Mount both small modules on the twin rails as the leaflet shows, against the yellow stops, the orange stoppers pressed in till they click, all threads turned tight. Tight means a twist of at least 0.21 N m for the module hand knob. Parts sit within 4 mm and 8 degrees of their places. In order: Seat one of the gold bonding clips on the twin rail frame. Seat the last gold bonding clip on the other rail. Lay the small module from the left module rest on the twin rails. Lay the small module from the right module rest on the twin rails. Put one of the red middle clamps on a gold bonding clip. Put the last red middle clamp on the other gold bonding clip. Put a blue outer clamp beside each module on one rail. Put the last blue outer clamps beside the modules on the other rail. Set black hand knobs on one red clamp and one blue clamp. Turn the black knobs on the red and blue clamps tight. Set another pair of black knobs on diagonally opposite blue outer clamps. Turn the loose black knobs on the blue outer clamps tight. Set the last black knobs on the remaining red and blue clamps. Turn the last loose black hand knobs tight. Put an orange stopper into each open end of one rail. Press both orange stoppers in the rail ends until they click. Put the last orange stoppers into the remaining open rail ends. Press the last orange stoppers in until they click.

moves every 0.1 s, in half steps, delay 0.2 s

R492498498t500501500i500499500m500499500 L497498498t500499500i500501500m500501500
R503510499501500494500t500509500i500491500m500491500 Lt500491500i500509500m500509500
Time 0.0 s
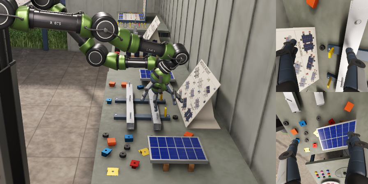C525 R527652563500600500599500490126t500425646i512574647m488574647e464567544 L546684617547588495413548509126t500575645i512426647m488426647e448622627

R522528499505502484500t500512500i500488500m500488500e485566493 Lt500488500i500512500m500512500
R528550491505508480500t500511500i500489500m500489500e482580487 L499488497t500489500i500511500m500511500
R519570476504518481500t500510499i500490499m500490499e482586475 L501474494501502498500t500489500i500511500m500511500
R506580459505534487500t500511500i500489500m500489500e475598464 L499460478502512497500t500489500i500511500m500511500
R490582443506554494500t500511500i500489500m500489500e460616450 L492452458504524498500t500489500i500511500m500511500
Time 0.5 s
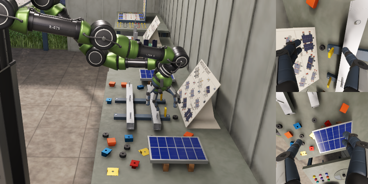C525 R532660562509600502599492486104t500439646i512560647m488560647e462578542 L546683617548588495413548509105t500562646i512440647m488440647e448622627

R476580432507572497500t500505500i500497500m500497500 L479458434506540501500t500489500i500511500m500511500
R465570426507582500500t500520499i500485500m500485500 L466468412508552507500t500489500i500511500m500511500
R454560426509592501500t500503500i500498500m500498500 L455482401508560510500t500489500i500511500m500511500
R442550426510598503500t500520498i500484499m500484499 L449492395507564511500t500489500i500511500m500511500
R428544426509604505500t500494500i500503500m500503500 L446502395505564510500t500489500i500512500m500512500
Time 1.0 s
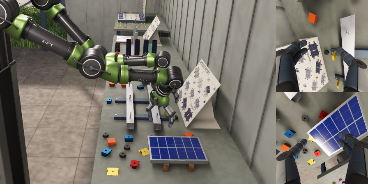C525 R529675551511599501583491445075t500455646i512547647m488547647e453601533 L543676605544589487417546531075t500547646i512455647m488455647e447622623

R417538429508608507500 L445510397504566509500t500488500i500512500m500512500
R408532431508610507500i500507500m500507500 L445516397501566505500t500488500i500512500m500512500
R402526434508610510500 L446520400500566504500t500497500i500501500m500501500
R396520436507610509500 L446522400496564502500t500487497i500510498m500510498
R395516437505610510500 L445524402495564501500t500495500i500505500m500505500
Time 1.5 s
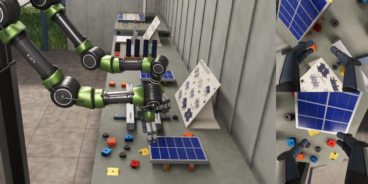C525 R513684535507600499521498402078t500452646i512547647m488547647e429628522 L532677582529592472439540568042t500530646i512471647m488471647e445622614

R397514438504612509500 L442526402493564500500t500487496i500511497m500511497
R404512438503612507500 L441526404491564499500t500475489i500521493m500521493
R410512437501612503500 L440530406491564499500t500495499i500504499m500504499
R415514435500610500500 L438536409488562500500t500509503i500495502m500495502
R426522437500606500500 L443544419488556500500
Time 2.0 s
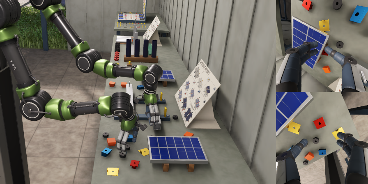C525 R490688520500600500437500423079t500451646i512548647m488548647e394644520 L519684559509590458480543588003t500508639i512488642m488488642e439624606

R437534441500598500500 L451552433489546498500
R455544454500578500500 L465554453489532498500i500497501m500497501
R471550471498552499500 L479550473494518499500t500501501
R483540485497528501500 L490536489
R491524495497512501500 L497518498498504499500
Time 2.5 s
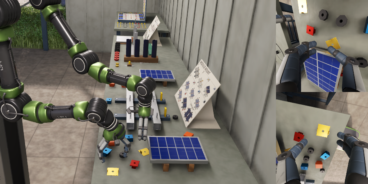C525 R478696508500600501403501477079t500451646i512548647m488548647e377646523 L509694545495587451508549587030t500524645i512477646m488477646e437623602

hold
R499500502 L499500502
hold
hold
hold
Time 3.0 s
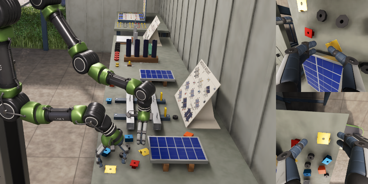C525 R478699507500600500402500482079t500451646i512548647m488548647e376646523 L509697544494587450510550586030t500524646i512477646m488477646e438623601

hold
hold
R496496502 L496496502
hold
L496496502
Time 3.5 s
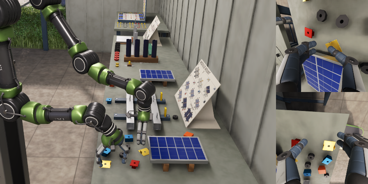C525 R478699507500600500402500482079t500451646i512548647m488548647e376646523 L509697544494587450510550586030t500524646i512477646m488477646e438623601

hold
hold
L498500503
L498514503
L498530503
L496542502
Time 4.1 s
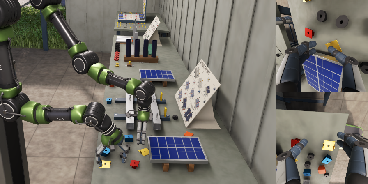C525 R478699507500600500402500482079t500451646i512548647m488548647e376646523 L509697545494587450510550586030t500524646i512477646m488477646e437623601

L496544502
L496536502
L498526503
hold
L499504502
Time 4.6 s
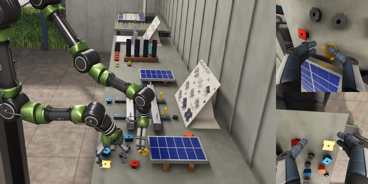C525 R478699507500600500402500482079t500451646i512548647m488548647e376646523 L508705545494587450510550586030t500524646i512477646m488477646e439622600

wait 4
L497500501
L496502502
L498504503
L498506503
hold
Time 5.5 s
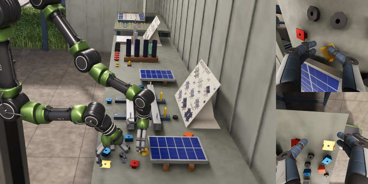C525 R478699507500600500402500482079t500451646i512548647m488548647e376646523 L509707545494587450510550586030t500524646i512477646m488477646e440621600

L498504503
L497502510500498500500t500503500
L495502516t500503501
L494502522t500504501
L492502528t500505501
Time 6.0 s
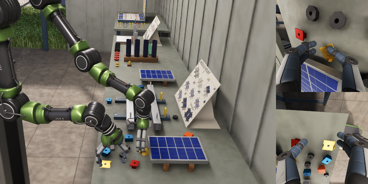C525 R477699507500600500402500482079t500451646i512548647m488548647e376646523 L509707545495587450509550586027t500522645i512477646m488477646e440621600

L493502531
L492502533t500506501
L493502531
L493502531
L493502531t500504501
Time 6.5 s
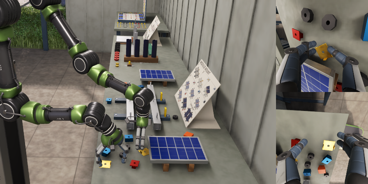C525 R477699507500600500402500482079t500451646i512548647m488548647e376646523 L508707550495587450509550586029t500523645i512477646m488477646e437624603

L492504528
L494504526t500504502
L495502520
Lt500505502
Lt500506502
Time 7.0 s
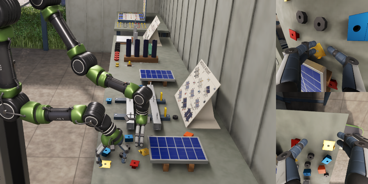C525 R477699507500600500402500482079t500451646i512548647m488548647e376646523 L507708556495587450509550586028t500522645i512477646m488477646e434628608

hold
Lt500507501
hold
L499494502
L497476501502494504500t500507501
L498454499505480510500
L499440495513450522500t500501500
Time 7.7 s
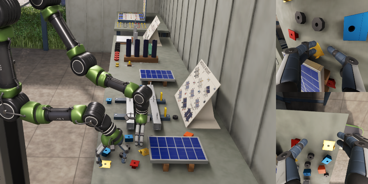C525 R477699507500600500402500482079t500451646i512548647m488548647e376646523 L507707557495587450509550586031t500525646i512477646m488477646e434628608

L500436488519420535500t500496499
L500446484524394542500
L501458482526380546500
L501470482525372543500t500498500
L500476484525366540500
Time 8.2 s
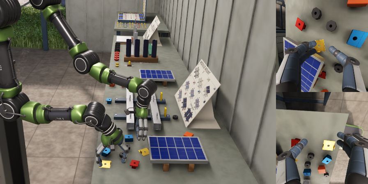C525 R477699507500600500402500482079t500451646i512548647m488548647e376646523 L508696555500591459458537583031t500526645i512477646m488477646e442620603

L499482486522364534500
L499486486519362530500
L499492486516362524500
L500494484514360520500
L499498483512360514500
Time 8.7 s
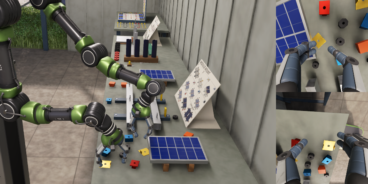C525 R478699507500600500402500482079t500451646i512548647m488548647e376646523 L509693551506597475403511520030t500524646i512477646m488477646e448613600

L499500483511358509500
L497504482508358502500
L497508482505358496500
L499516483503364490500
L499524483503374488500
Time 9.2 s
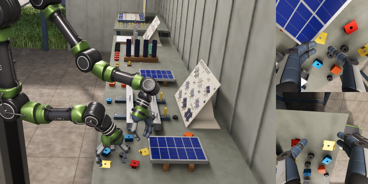C525 R478699507500600500402500482079t500451646i512548647m488548647e376646523 L509693548512599495432505427030t500524646i512477646m488477646e439623604

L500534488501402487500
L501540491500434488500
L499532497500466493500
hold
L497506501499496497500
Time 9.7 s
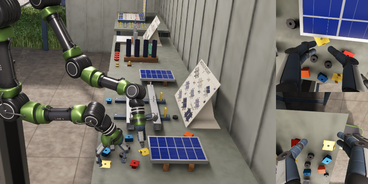C525 R477699507500600500402500482079t500451646i512548647m488548647e376646523 L510698544516598510508509401030t500524646i512477646m488477646e428631604

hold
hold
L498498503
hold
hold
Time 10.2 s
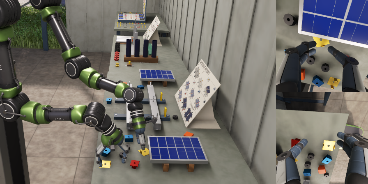C525 R478699507500600500402500482079t500451646i512548647m488548647e376646523 L510701544518598511514508401030t500524646i512477646m488477646e427631604

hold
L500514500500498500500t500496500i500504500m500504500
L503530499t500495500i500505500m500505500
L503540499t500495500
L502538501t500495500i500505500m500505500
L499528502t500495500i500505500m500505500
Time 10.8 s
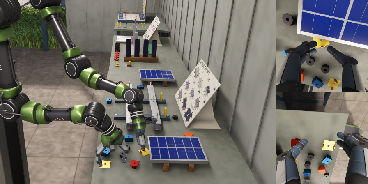C525 R477699507500600500402500482079t500451646i512548647m488548647e376646523 L510703544518598511515508402025t500521646i512479647m488479647e427631604

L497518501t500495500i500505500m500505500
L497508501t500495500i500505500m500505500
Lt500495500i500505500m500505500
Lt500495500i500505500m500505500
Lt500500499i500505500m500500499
